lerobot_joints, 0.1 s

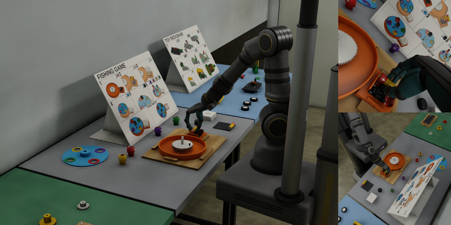R joints -30 0 -51 138 62 19 -82, 414 -68 48, 0 2 -100, 100 10 0, 16, tips 13 25 105, 20 53 106, 6 54 105. Torso joints 439. Base. Camera -455 1361 761, 53 -77 -36, -82 -57 0
{"j1.pos": -30.2, "j2.pos": -0.1, "j3.pos": -51.2, "j4.pos": 137.7, "j5.pos": 62.5, "j6.pos": 18.8, "j7.pos": -82.3, "grip.pos": 20, "thumb_x.pos": 12.6, "thumb_y.pos": 24.5, "thumb_z.pos": 104.8, "index_x.pos": 20.1, "index_y.pos": 52.7, "index_z.pos": 105.8, "middle_x.pos": 5.9, "middle_y.pos": 53.7, "middle_z.pos": 105.3, "t1.pos": 439.2, "forward.pos": 0.0, "left.pos": 0.0, "turn_left.pos": 0.0}

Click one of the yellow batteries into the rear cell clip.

{"j1.pos": -30.4, "j2.pos": -0.7, "j3.pos": -50.9, "j4.pos": 137.5, "j5.pos": 58.6, "j6.pos": 18.4, "j7.pos": -78.5, "grip.pos": 20, "thumb_x.pos": 12.7, "thumb_y.pos": 24.1, "thumb_z.pos": 104.8, "index_x.pos": 20.1, "index_y.pos": 52.1, "index_z.pos": 105.7, "middle_x.pos": 5.8, "middle_y.pos": 53.4, "middle_z.pos": 105.3, "t1.pos": 439.2, "forward.pos": 0.0, "left.pos": 0.0, "turn_left.pos": 0.0}
